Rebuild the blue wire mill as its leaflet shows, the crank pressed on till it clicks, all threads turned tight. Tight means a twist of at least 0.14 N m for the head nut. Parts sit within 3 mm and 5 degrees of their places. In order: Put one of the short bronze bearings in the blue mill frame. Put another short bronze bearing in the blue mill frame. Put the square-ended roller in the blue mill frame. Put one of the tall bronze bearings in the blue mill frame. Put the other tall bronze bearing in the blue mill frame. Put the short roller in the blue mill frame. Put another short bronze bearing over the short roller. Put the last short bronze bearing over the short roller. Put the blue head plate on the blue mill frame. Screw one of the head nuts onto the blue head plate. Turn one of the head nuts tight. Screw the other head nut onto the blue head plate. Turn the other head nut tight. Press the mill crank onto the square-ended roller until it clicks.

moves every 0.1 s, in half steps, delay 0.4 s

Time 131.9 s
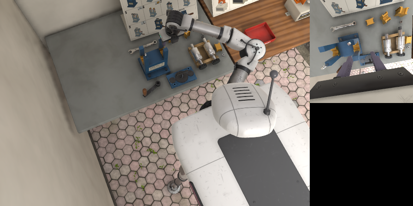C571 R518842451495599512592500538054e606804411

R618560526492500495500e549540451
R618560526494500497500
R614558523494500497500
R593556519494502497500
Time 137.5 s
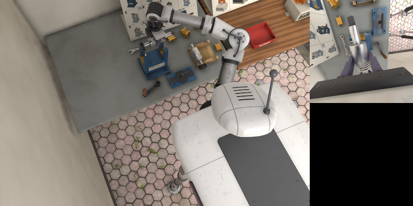C571 R491835445500600500540500408041e578786420

R502554500
R502550498
R502544500
R500524498
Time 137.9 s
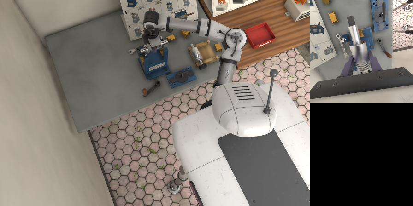C571 R490846445500600501538501407041e578790421

R500504498
hold
hold
hold
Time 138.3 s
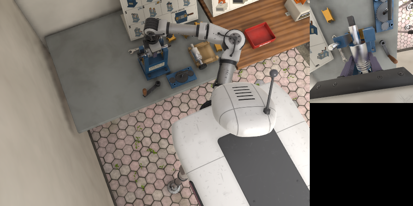C571 R490858445500600501538501408041e579796423

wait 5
R500496500
R500500498
R500504498
R500504498
R500504500
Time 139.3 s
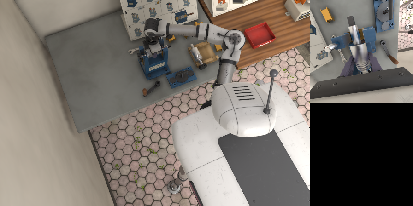C571 R490858445500600501538501408041e579796423

R500504500
R500504498
R500504498
R500502498
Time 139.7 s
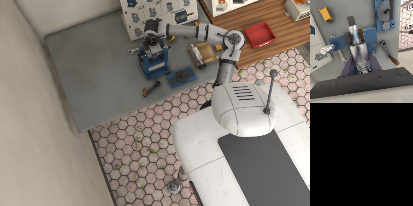C571 R490860445500600501538501408041e579797423

R500502500
R500502500
R502502500
R502500498
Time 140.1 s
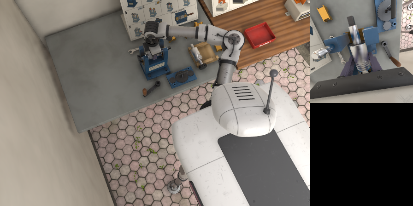C571 R490863445500600501538501408041e579799424

hold
hold
hold
R500500500500500500510
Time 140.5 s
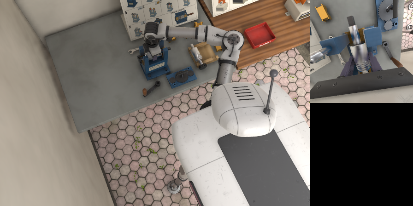C571 R490865445500600501538501408041e579799424

R500500500500500500509
hold
hold
R500484498
R502450498
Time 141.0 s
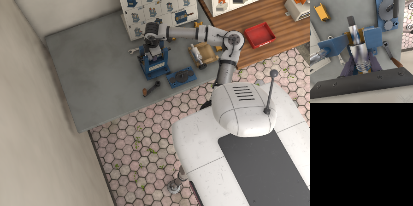C571 R490865445499600501538501408049e579800424

R502414500
R502392502
R511392511500500500497
R529406531
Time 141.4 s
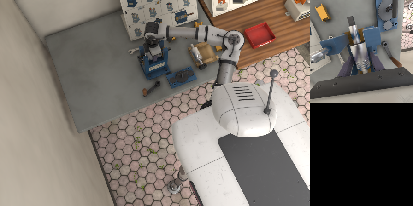C571 R490863445499600501538501408050e579799424

R556436560500508500500
R580470586500522500500
R593510598498544500500
R591544595498570500500
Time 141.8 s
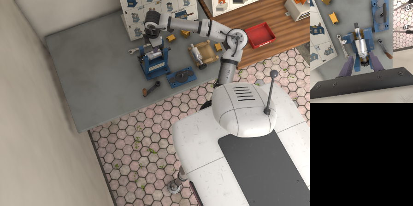C571 R492842446499600501538501408047e579790421

R584570589500588498500
R578588582500592498500
R575598578500592498500
R575602578500592500500
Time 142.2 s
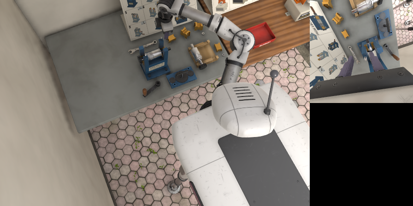C571 R508838463499600500518500402047e585789418

R571600577502576500500
R569598573502548500500
R553596557502522498500
R531594533502508498500
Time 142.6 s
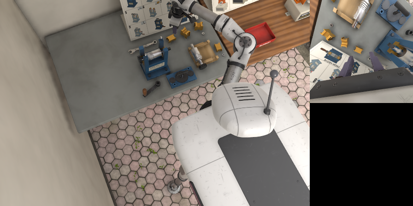C571 R524856480500600499454499411047e590795418

R509582513
R500566504
R498544502
R500522500
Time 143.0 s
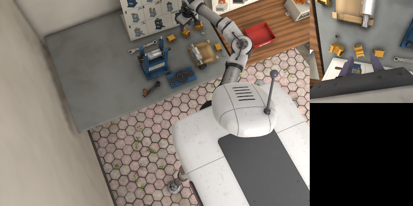C571 R536876494500600499429500429047e590806421

hold
hold
hold
R498504500
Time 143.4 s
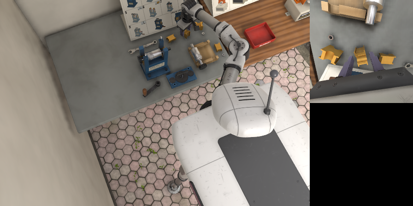C571 R537888495500600500429500429047e589814422

R498508500498500500460
R498508500498498500460
R500502502500498500460
R500500500
R500500500500500500460
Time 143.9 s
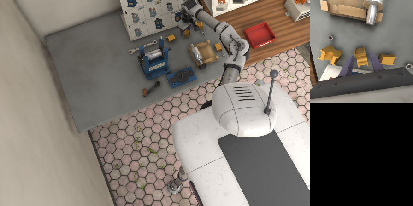C571 R537888495500600500429500429047e589814422

R500500500500500500470
hold
hold
hold
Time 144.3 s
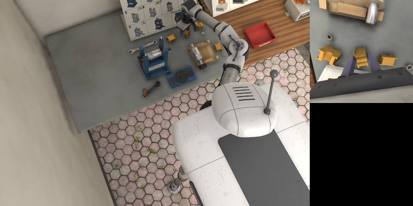C571 R536889495500600500430500429029e588814422

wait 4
R500502500
hold
hold
R498474498
R495442493
R480410476500506500500
R466398454500514498500
R454390441500516496500
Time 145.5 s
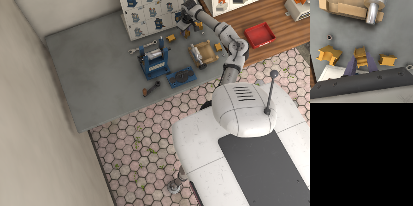C571 R536889495500600500430500429029e588814422

R450388435500518496500
R448388433500518498500
R449388431500518498500
R449388431498518498500e487444487
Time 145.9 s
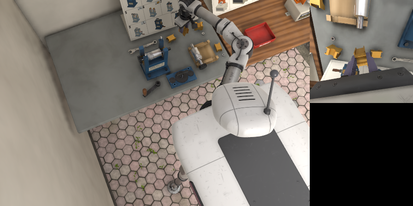C571 R531869487502600500425501434029e590802420

R446388432498520496500e485464492
R446390432500520496500
R445396428500518496500
R438426418498518498500e474476499
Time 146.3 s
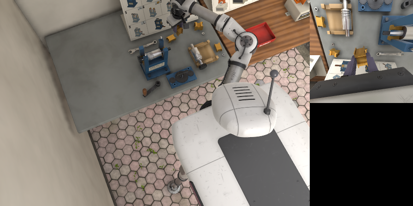C571 R522849475503600501418503442029e590791417

R434464415498518498500e473496509
R454516441498514498500
R480548474500508498500
R496564496500504500500
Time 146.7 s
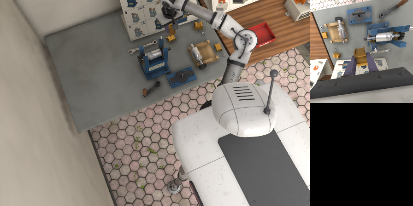C571 R511828460506600500411505454029e586781415

R500554500
R500532500
hold
hold
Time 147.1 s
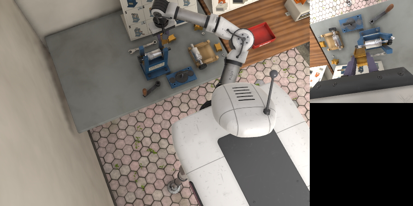C571 R503834450507600499408506461029e583784417

hold
hold
R500502502498500500500
R500506502
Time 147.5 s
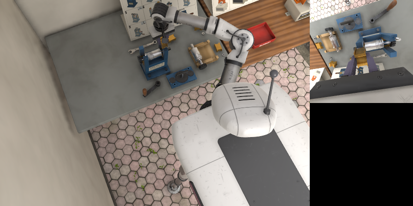C571 R503839450507600499408506462029e584785417

R500510502
R500508500
R500506500
R502502502
R502502504
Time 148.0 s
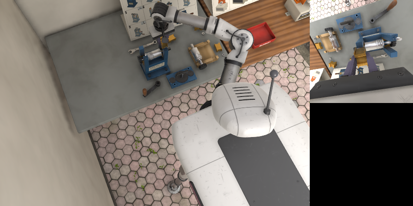C571 R503840450507600498408505462029e584786418

R502502504
R502502502500500504500
R502504500501500508500
R502506500503500510500
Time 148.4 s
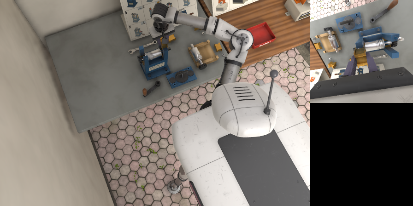C571 R503841451507600498408505462029e584787418

R502506500503500508500
R502504500
R502502500502500502500
hold
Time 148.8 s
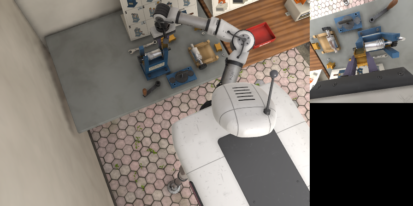C571 R504843451502600498408501461029e587788417

hold
R500520500
R500544500
R500560500
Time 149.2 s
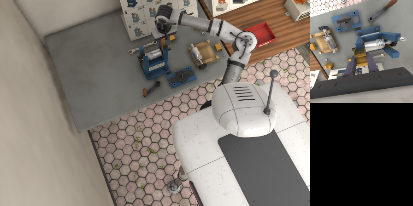C571 R504843451500600499408499462029e588789417

R500556500
R500542500
R500528500
R500512500
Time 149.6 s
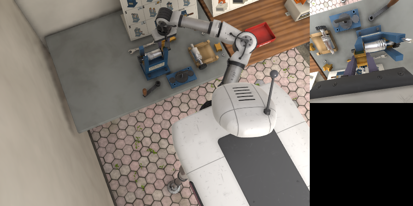C571 R504849451500600499408499462029e589791418

hold
hold
R500502500500500500510
R500502500500500500508
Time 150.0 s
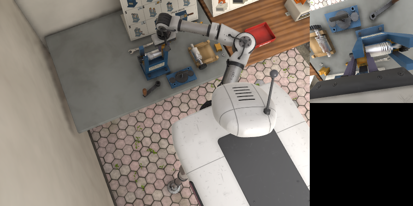C571 R504857451500600500408500462029e589795419

hold
hold
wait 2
R500482500
R500452500
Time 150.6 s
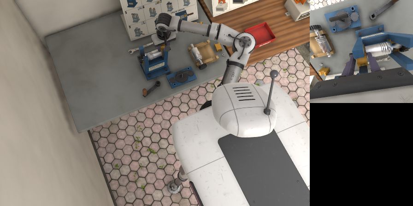C571 R504858451500600500408500462039e589796419

R504418502500500500511
R510396503500498500500
R539410512500486500500
R586448526500466500500
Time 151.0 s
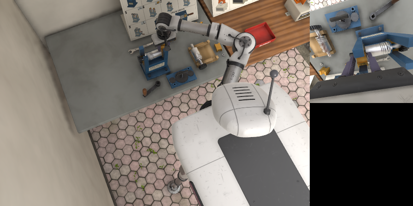C571 R504856451500600499408500462037e589795419

R618492548500448500500
R625520562498442500500
R607544577498442500500
R586564591500442500500
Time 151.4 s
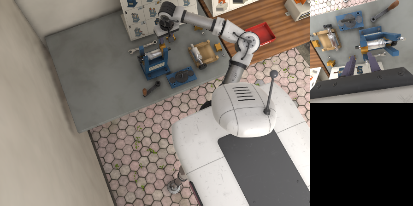C571 R509837452500600500410500456043e590787415

R569578599500442500500
R562584603502444498500
R560584602502446498500
R560582604502446500500
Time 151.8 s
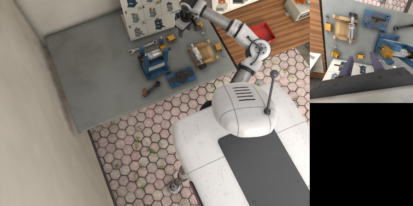C571 R534844469499600499439499421048e603797411

R556582602502444500500
R555584600502446500500
R543584579502458500500
R526586547502476498500
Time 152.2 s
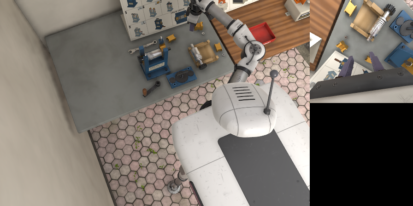C571 R547861489500600499473499404048e599808416

R508578519
R501566506
R498544502
R498522502
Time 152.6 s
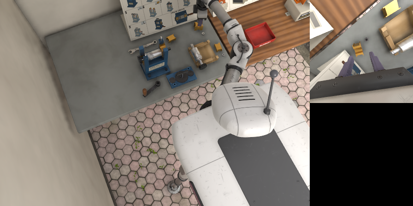C571 R556876504499600499501499400048e592815421

hold
hold
hold
R498504500500498500500
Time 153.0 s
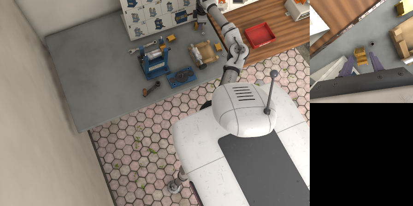C571 R556887506500600500502500400048e589822422

R498508500500496500460
R498508500500498500460
R500502502500500500460
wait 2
R500500500500500500468
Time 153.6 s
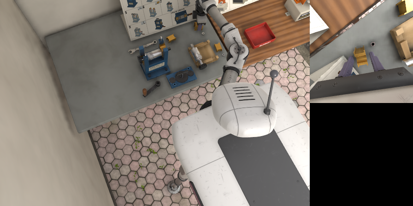C571 R556888506500600500504500400048e589823422

hold
hold
hold
hold
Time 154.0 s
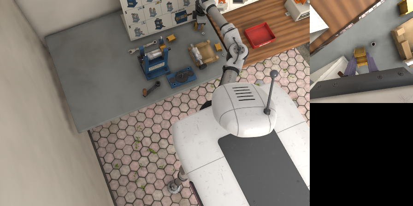C571 R556889506500600500504500400029e589823422

R496470498
R488440495500504500500
R460414478500516500500
R431408461498528500500
R411404449498536500500
R407404447498540498500
R403406444496542500500
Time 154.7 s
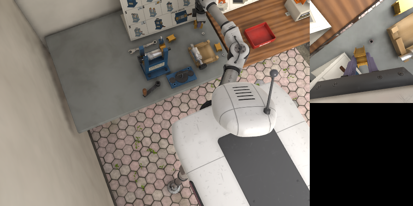C571 R554882505500600500502500400029e590820422

R403406444496540500500e471456505
R403406444498540500500e465460509
R403404444498540500500e459452506
R403404444496540500500
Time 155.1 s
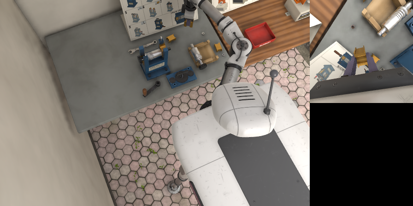C571 R537863495501600499476499403029e589810421

R403406444496540500500
R403410440498542500500
R404416434498542500500
R408442417498542502500
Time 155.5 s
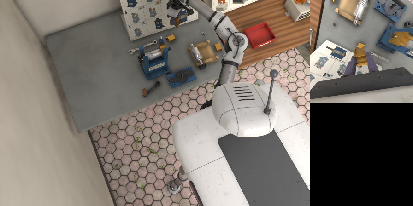C571 R517844483500600496450497413029e583801423

R413472399498544502500
R425502386498542502500
R435520385498540502500
R451536403498532502500
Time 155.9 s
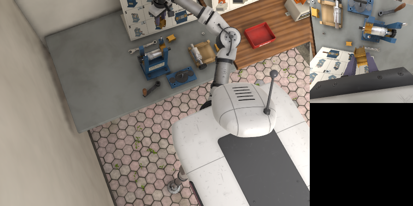C571 R498827470499600495427496431029e572790423

R465542430498522502500
R482548462498512500500
R493550485
R500534498
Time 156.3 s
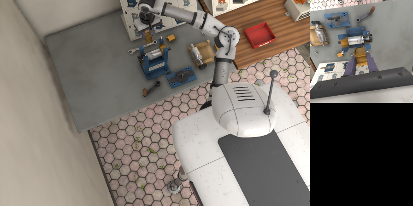C571 R483828448496600494411494455029e570786422

hold
R500498500500500502500
hold
hold
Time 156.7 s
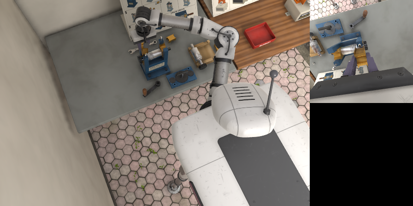C571 R479838441496600494408494462029e570789423

R500502500
R500508500498500500500
R500510498
R500508500
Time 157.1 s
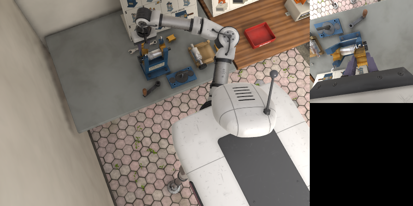C571 R479838441495600494408493462029e570789423

R500504500
R498502502
R496502500
R496502500502500498500
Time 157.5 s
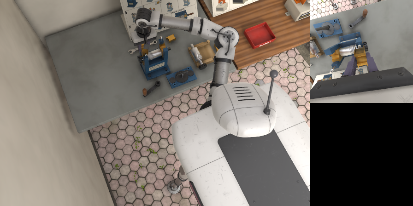C571 R479840440495600493408493462029e570790423

R496502500506500497500
R498504500508500497500
R498506498508500497500
R498508498506500497500
